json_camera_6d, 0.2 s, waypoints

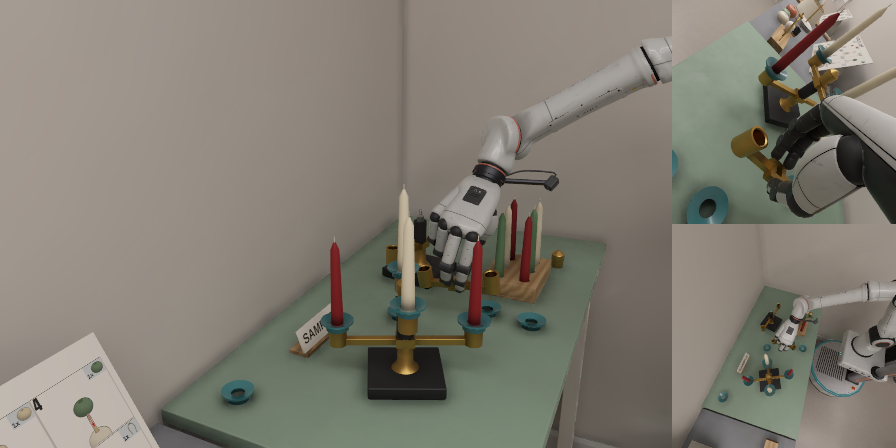R 246 103 1215, -15 89 43, -55 28 -78, 24, tips 21 44 176, 34 91 179, 9 88 177, -14 58 84, -30 58 76. Base. Camera 627, -3 -94 -34
{"arm": {"position": [0.246, 0.103, 1.215], "rotation": [0.819, 0.355, -0.452, -0.555, 0.283, -0.783], "gripper": 0.024, "thumb": [0.021, 0.044, 0.176], "index": [0.034, 0.091, 0.179], "middle": [0.009, 0.088, 0.177], "ring": [-0.014, 0.058, 0.084], "little": [-0.030, 0.058, 0.076]}, "base": [0.000, 0.000, 0.000]}

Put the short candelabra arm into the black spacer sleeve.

{"arm": {"position": [0.234, 0.061, 1.250], "rotation": [0.838, 0.336, -0.430, -0.525, 0.284, -0.802], "gripper": 0.009, "thumb": [0.023, 0.062, 0.171], "index": [0.032, 0.078, 0.175], "middle": [0.008, 0.081, 0.174], "ring": [-0.014, 0.059, 0.081], "little": [-0.030, 0.059, 0.074]}, "base": [0.000, 0.000, 0.000]}
